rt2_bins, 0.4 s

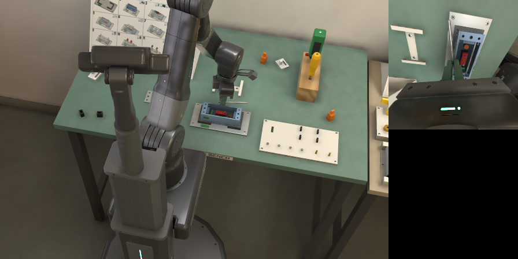R 381 -145 76, -1 4 -100, -97 -23 0, 5. Base. Camera -758 -253 1432, 59 11 -80, 20 -98 2

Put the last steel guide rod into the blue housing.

0 112 152 129 130 128 111 255 128 128 128
